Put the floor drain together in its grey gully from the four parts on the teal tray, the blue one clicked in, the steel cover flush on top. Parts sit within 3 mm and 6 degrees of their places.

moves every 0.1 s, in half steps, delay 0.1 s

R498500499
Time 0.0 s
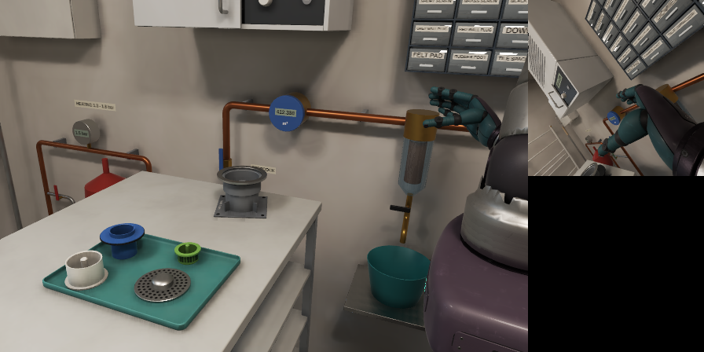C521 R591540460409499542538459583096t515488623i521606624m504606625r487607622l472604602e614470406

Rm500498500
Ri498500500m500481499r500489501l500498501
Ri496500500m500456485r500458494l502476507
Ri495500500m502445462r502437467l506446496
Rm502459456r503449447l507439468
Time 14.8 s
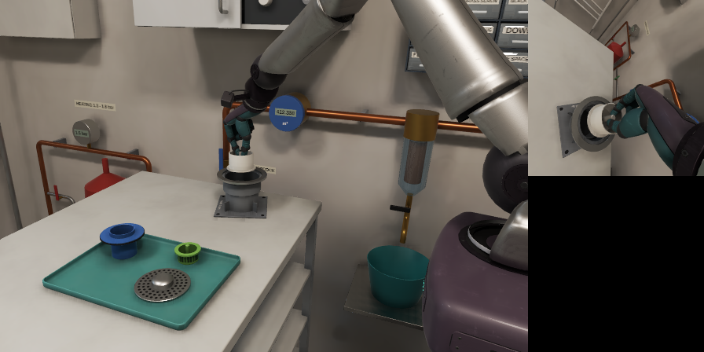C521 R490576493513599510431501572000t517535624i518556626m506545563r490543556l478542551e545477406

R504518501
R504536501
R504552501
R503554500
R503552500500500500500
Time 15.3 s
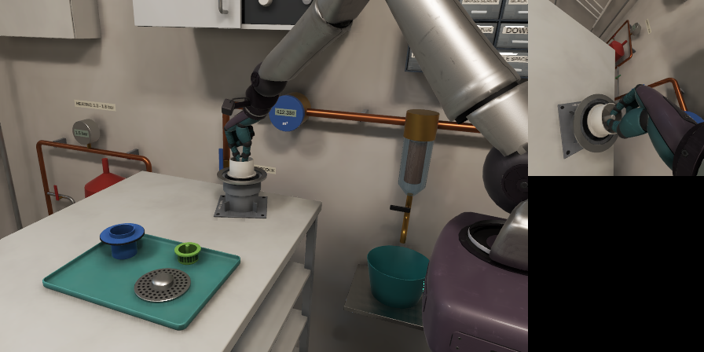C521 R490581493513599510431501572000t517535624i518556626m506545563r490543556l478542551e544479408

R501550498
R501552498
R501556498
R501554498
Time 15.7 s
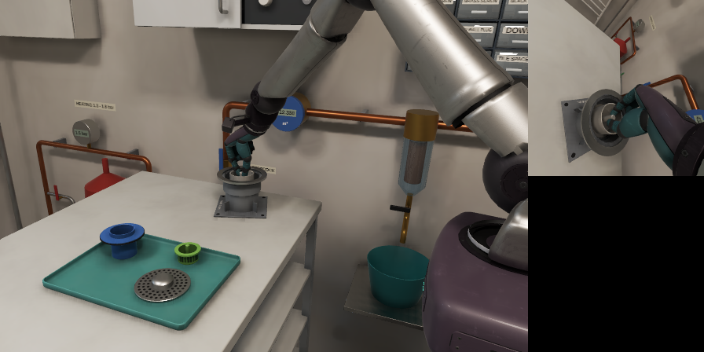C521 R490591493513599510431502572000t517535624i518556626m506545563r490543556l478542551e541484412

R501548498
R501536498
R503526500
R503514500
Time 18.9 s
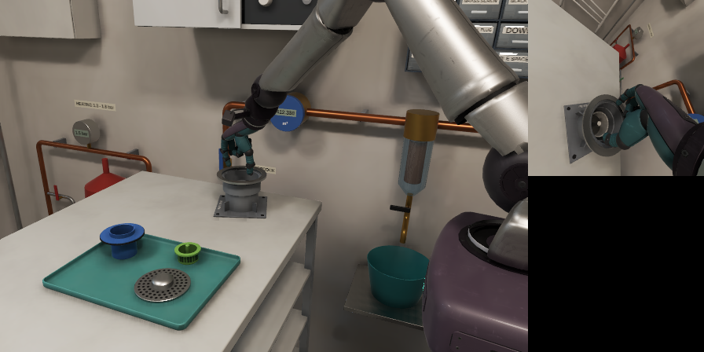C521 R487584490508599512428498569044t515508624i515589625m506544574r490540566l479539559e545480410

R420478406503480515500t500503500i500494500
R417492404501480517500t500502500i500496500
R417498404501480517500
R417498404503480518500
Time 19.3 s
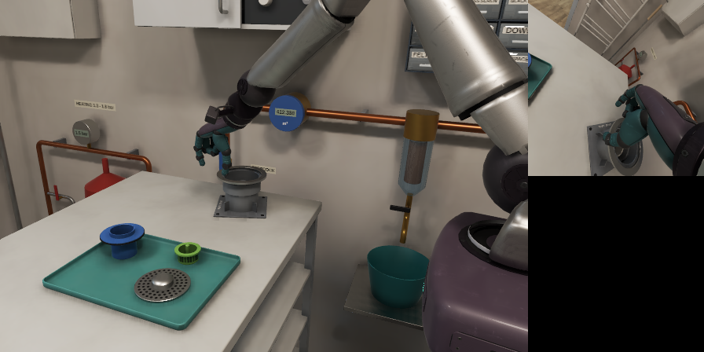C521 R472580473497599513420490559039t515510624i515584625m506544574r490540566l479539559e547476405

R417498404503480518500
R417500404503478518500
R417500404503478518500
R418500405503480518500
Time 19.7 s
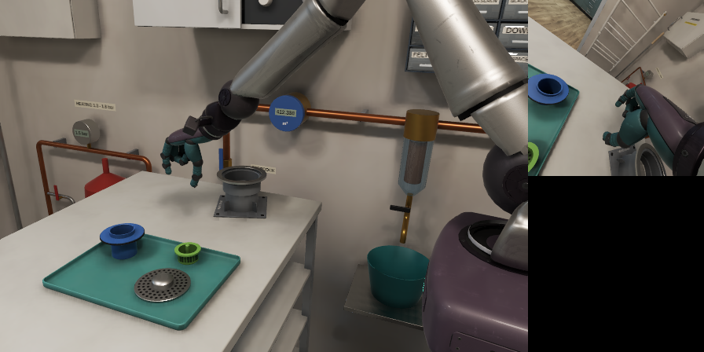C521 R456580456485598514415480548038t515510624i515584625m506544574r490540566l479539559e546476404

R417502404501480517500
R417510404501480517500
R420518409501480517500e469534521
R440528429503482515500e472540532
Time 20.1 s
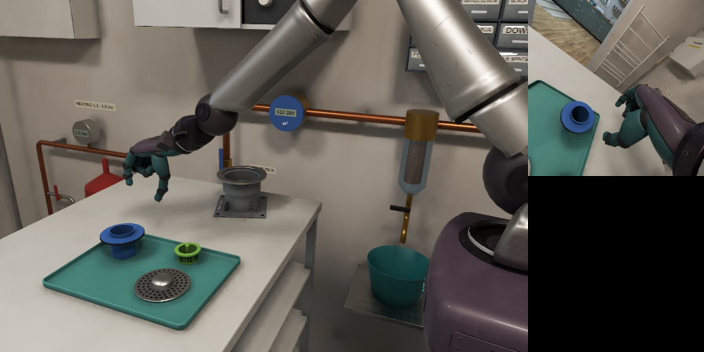C521 R440581439473596513412470537038t515510624i515584625m506544574r490540566l479539559e541478404

R461534453502486513500e481542537
R481526476e489530528
hold
hold
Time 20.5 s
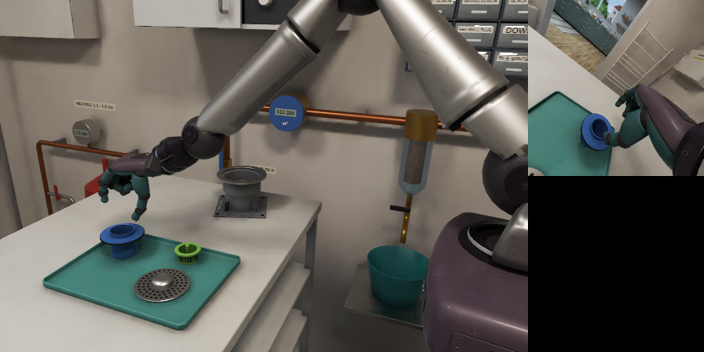C521 R433586431466593512411464530038t515510624i515584625m506544574r490540566l479539559e537485409

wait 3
R502498501
R503500503
hold
hold
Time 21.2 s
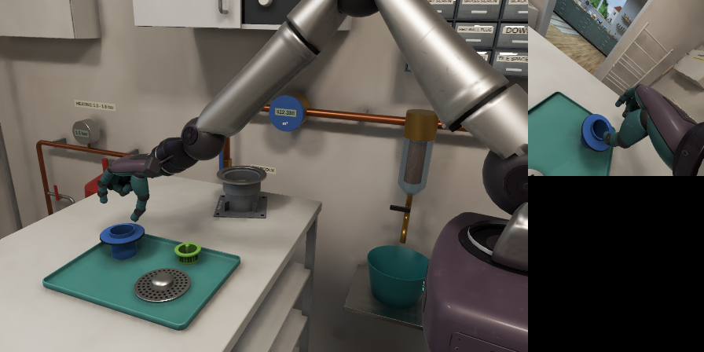C521 R432586431466593512412464530038t515510624i515584625m506544574r490540566l479539559e537485410

hold
R500514503495500488500
R497528503491500474500
R495536503488500465500
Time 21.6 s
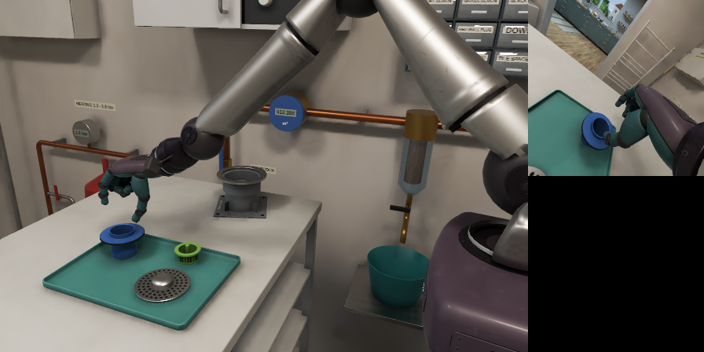C521 R433588432470595510410468531038t515510624i515584625m506544574r490540566l479539559e537486409

R494536500487500463500
R496530502487500463500
R496526502489500464500
R499520502
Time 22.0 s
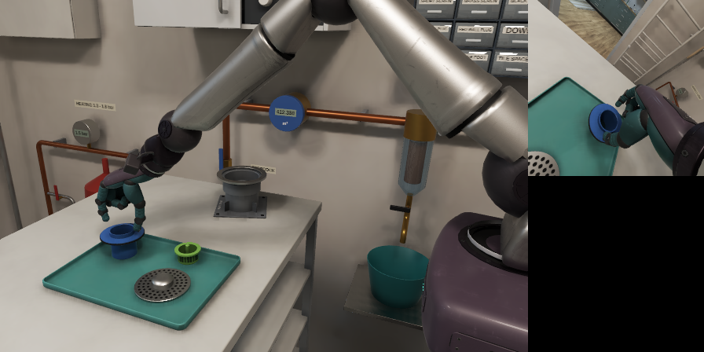C521 R432595432492600502406492532038t515510624i515584625m506544574r490540566l479539559e528488400

R500516500496500489500
R503510500
hold
hold
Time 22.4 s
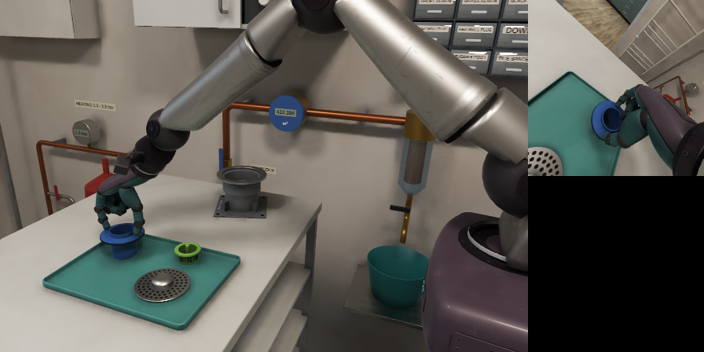C521 R432598431500600500405500532039t515510624i515583625m506544574r490540566l479539559e523492397

Rt500504500i500494500
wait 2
R504502501t500504500i500495500
Ri500495500
Rt500504500
Rt500504500i501495500
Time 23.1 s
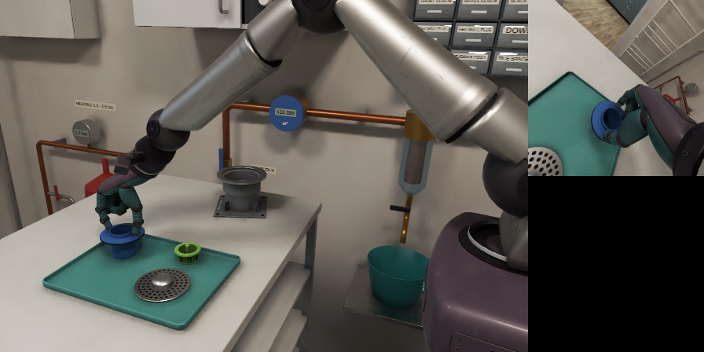C521 R432597431500600500405500532032t515514624i514578625m506544574r490540566l479539559e523492397

Rt500505500
Rt500503500i501496500
Rt500511499i501489499m500500498r500500498l500500498
Rt501518497i502483497m500500497r500500497l501500497
Rt501519496i502481496m500500497
R503500500t501520496i502480496m500500497r500500497l501501497
R503490500m500500497r500500497
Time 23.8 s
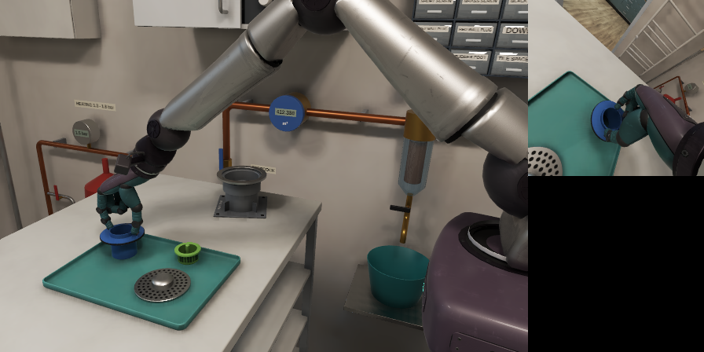C521 R432597432500600500405500532028t515516624i515576625m506544571r490540563l479539556e523492397

R503474500500502500500m500500497r500500497l500500498
R504446501500506500500m500500497r500500497l500500498
R507420504500510500500
R514400512500514500500m500500497r500501497l500501498
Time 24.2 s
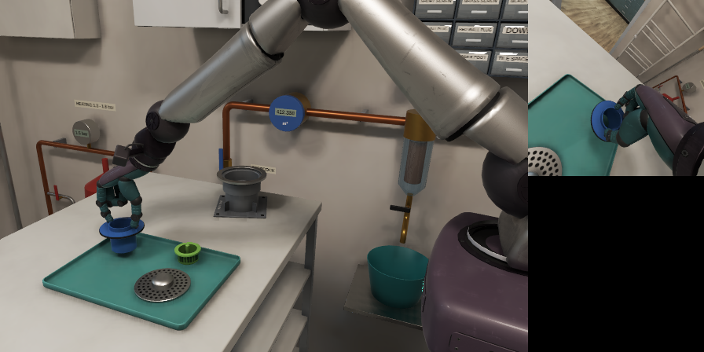C521 R432592432500600500406500534028t515516624i514575625m506544567r490540560l479540554e524489395

R524390524500516500500
R541396541500518500500m500500497l500501498
R557414560500518500500m500501498r499501498
R572444576500518500500
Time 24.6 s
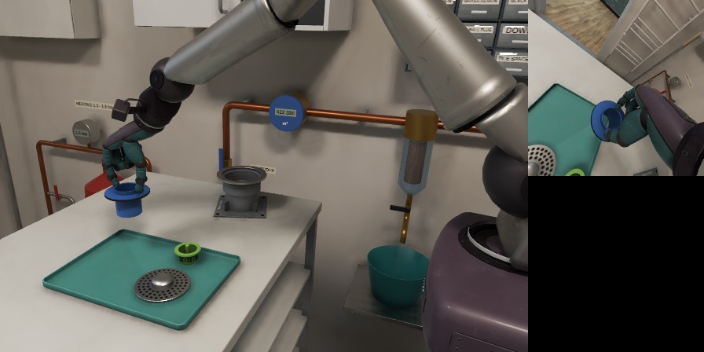C521 R437574436500600500410500543028t515516624i514575625m506544564r491541557l479541552e530481389

R581472584500518500500
R587490589501518498500m500500499r500502499l500501500
R589496590500518497500
R587498592500518500500
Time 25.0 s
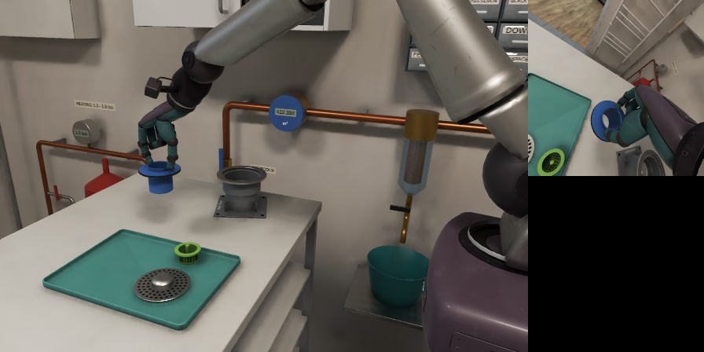C521 R451569451500600500415500553029t515516624i514575625m506545563r490543556l478542551e537475391

R589498590500518500500
R589498590500518500500
R587498589500518500500
R587498589500518500500
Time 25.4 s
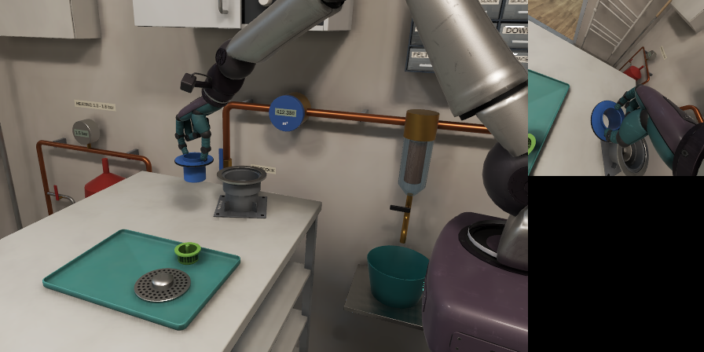C521 R466569468500600500422500562029t515516624i514575625m506545562r490543556l478542551e543474397

R587500589500518500500e522504532
R587502589500518500500e521506534
R584506586500516500500e518510537
R570512572501514498500
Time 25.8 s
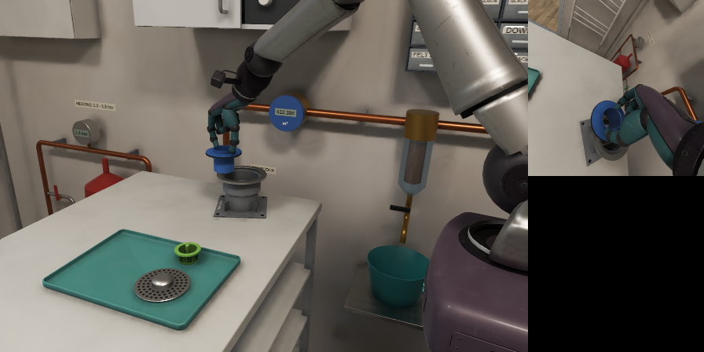C521 R481569484500600500429500571029t515516624i514575625m506545562r490543556l478542551e548474403

R553516552501510498500
R529514528
R514506512500504500500
hold
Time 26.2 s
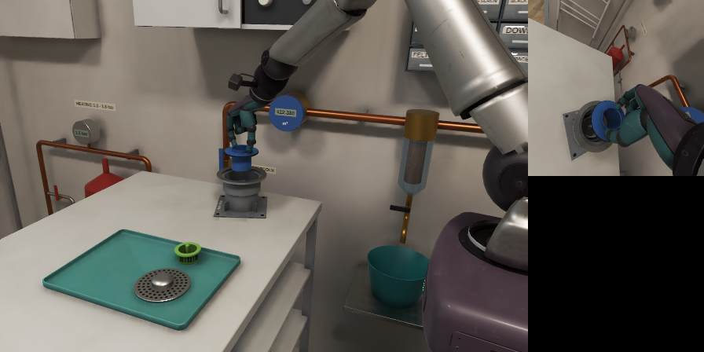C521 R490572493500600500433500574029t515516624i514575625m506545562r490543556l478542551e550476409

hold
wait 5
R501496498
hold
hold
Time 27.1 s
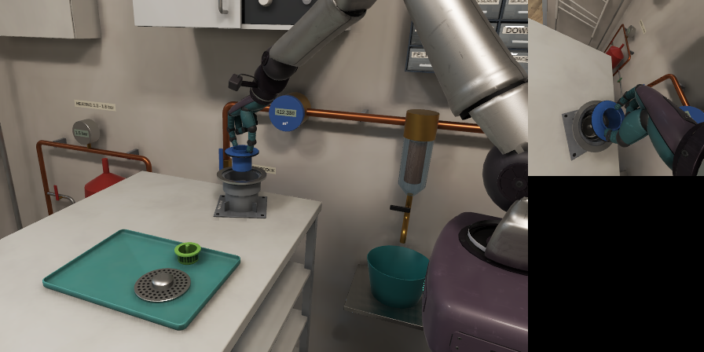C521 R490572493500600500434501575029t515516624i514575625m506545562r490543556l478542551e550476409

hold
R501522498
R501546498
R501568498
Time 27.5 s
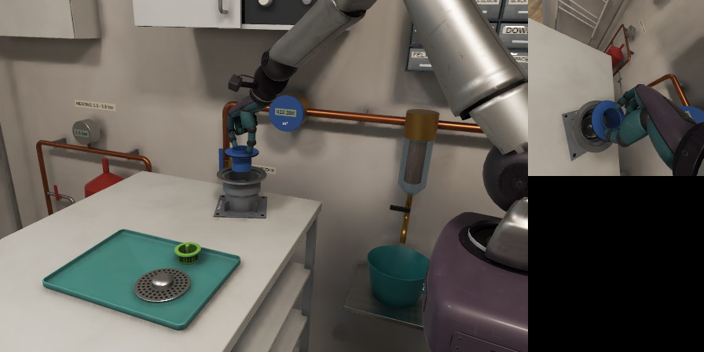C521 R490573493500600500434500575029t515516624i514575625m506545562r490543556l478542551e550476409

R501570498
R503560497
R503550497
R503542500502500501500
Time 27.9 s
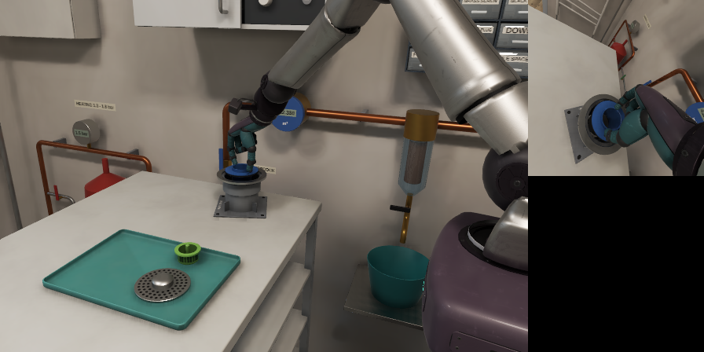C521 R490585493501600500434501575029t515516624i514575625m506545562r490543556l478542551e549480414

R501538498
R501530498
R501524498
R503516500
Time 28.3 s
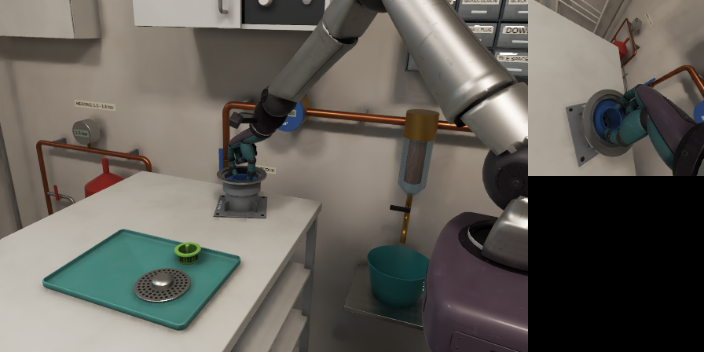C521 R490592493500600500434500575029t515516624i514575625m506545562r490543556l478542551e548484418

R501510498
R501504498
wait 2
R503508497
R504516495
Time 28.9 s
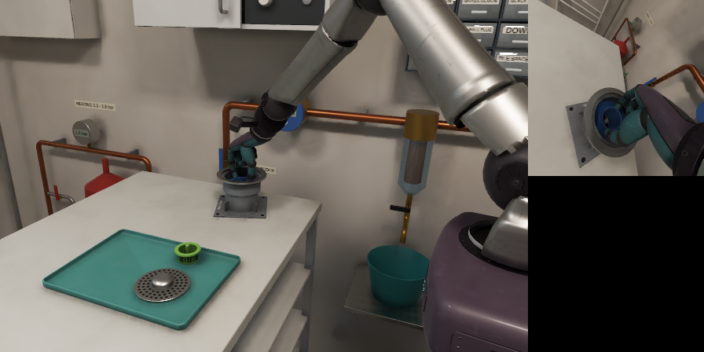C521 R490594493500600500434500575029t515516624i514575625m506545562r490543556l478542551e548485419

R504524495
R505530494
R505534494
R505536494
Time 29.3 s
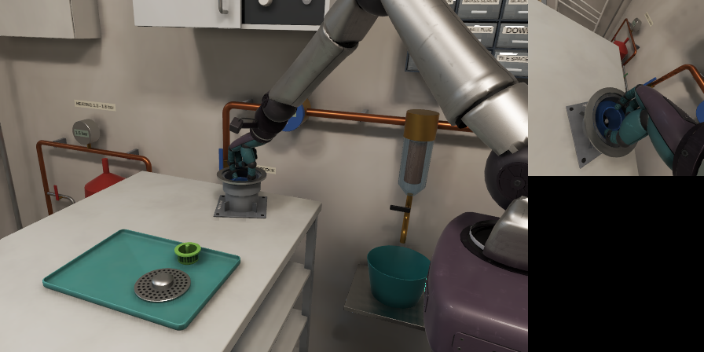C521 R490594493499600501434499575029t515516624i514575625m506545562r490543556l478542551e548485419

hold
R505534494
R504522495
R503510497
R501502498
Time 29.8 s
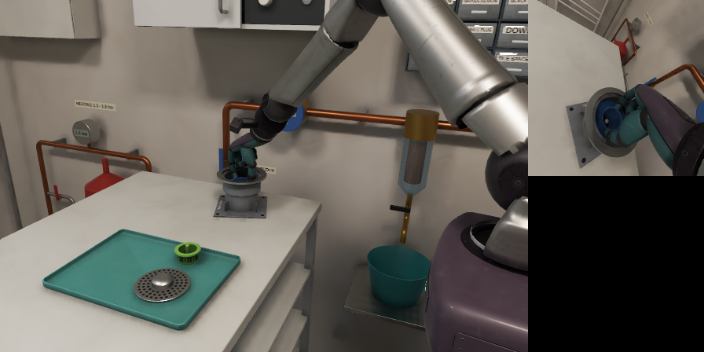C521 R490594493499600501434499575029t515516624i514575625m506545562r490543556l478542551e548485419

R501496498
hold
hold
hold
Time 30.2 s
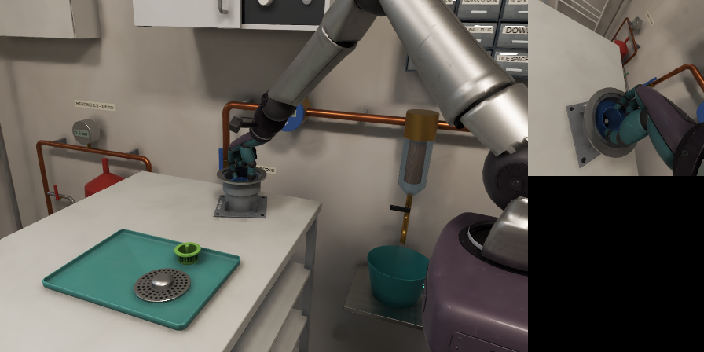C521 R490594493500600500434500575029t515516624i514575625m506545562r490543556l478542551e548485419

hold
R503496500t501515498i502486497
R503494500t501505500i501495500
Rt500499500i500501500
R501494498t500498500i500502500
R501488498
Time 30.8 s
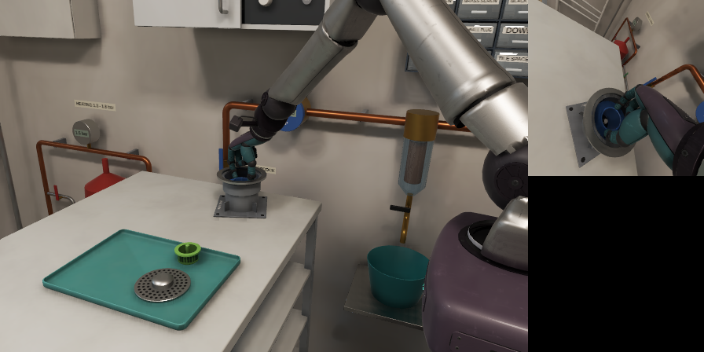C521 R490593493500600500434500575030t515515624i514576625m506545562r490543556l478542551e548484418

R501480498
R501468498t500501500m500499504r500499502l500499501
R501464498m500498507r500498506l501498505
R501472498m500498508r500499504l500499503
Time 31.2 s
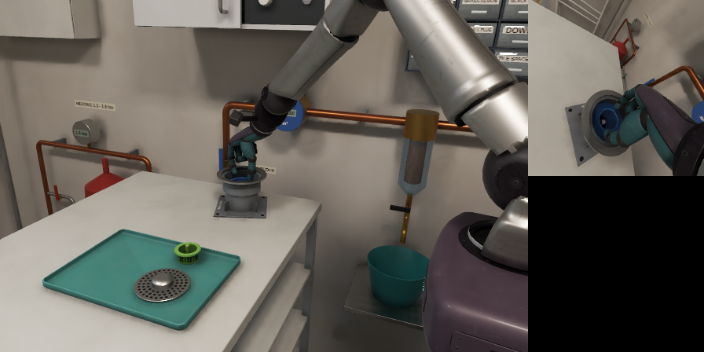C521 R490590493500600500434500575031t515515624i514577625m506544565r490543557l478541552e548483417

Rm500500506r500497504l501499505
Rm500501505r500498504l500499504
Ri501500500
Rl500499502
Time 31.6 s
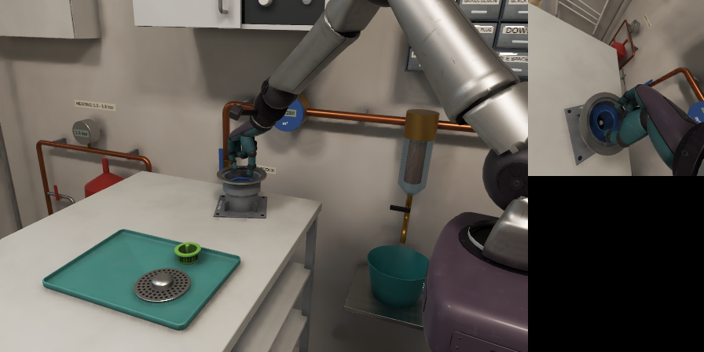C521 R490587493500600500434500575030t515515624i514577625m506543573r490539563l478539558e549481415

R501496496500498500500t500506500i501494500m500500501r500501502l501500502
R499480489503494500500t500512500i500488500r500501502l501500501
R493462475504488498500i500488500
R482456442510476498500t500510500i500489500
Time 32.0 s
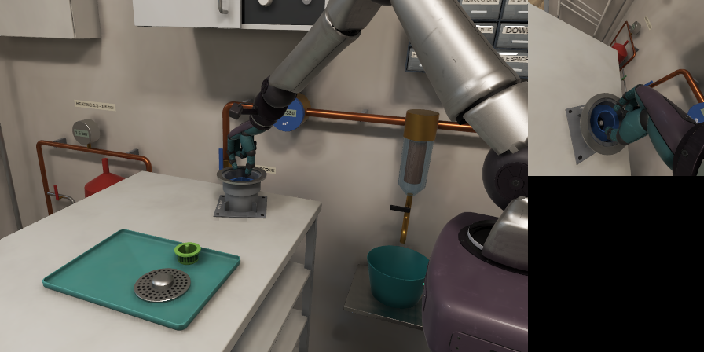C521 R489585492500600501432500574019t515523624i515569625m506543574r490540566l479539560e549481415

R469464407511466496500t500508500i500495500
R461478384514462496500t500503500i500496500
R457490375514460496500t500503500
R457498373517460496500t500501499i501496499
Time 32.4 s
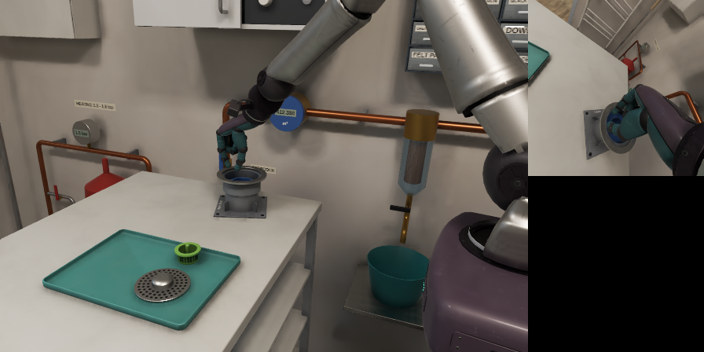C521 R484580476502600508419496559007t515531624i515562626m506543574r490540566l479539560e553474408

R458500374517458496500t500508498i501490497m500500498r500500498l500500498
R457498375514458496500t500502499i500497499m499500500r499500500l500500499
R459500377514460496500t501507498i501494498m500500498r500500499l500500499
R459504377514460496500t500497502i499506502m500500501r500500501l500500501
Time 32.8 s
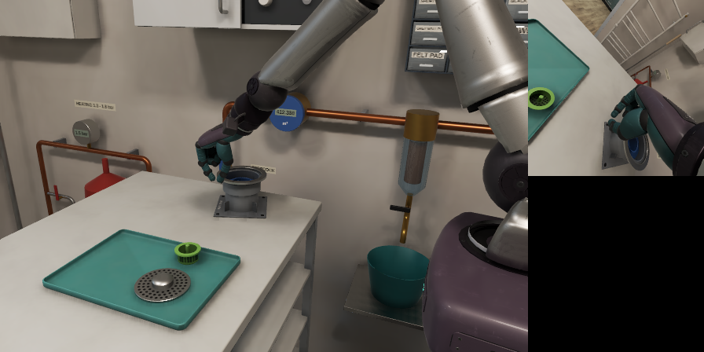C521 R476580455501598519407494536000t515536623i516555624m506543573r490540565l479539558e555470402

R459512377515460495500
R462530382514460496500t499496502r500500501
R466548393514460496500
R478560425513466498500
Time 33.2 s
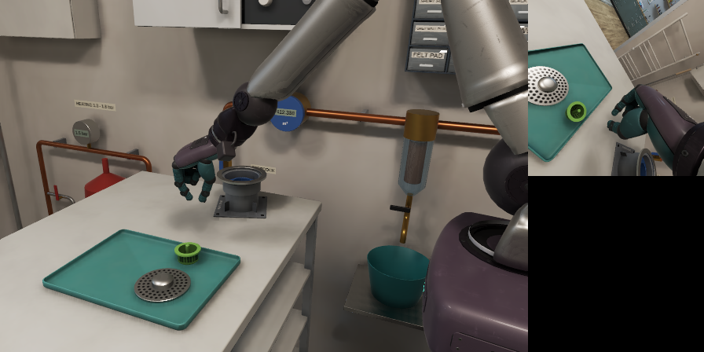C521 R468583433498596528401494511004t515533625i516560625m506544574r490540566l479539559e552468395

R487560457510474498500
R497540482
R501518496
R503502500500498500500
